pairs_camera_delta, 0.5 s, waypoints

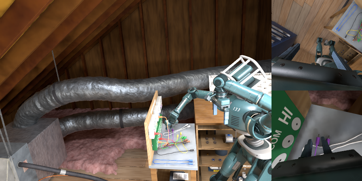R 293 333 2030, -11 62 77, 93 -21 30, 30. L 461 146 1248, 11 94 32, -14 -31 94, 110. Base. Camera 1038, -11 -94 -32

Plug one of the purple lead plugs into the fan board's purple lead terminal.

R: position x=+0 y=+10 z=+8 rotation rx=+0.0 ry=+0.3 rz=+0.7 | L: position x=+0 y=+0 z=+0 | base forward=+0 left=+0 turn_left=+0.0
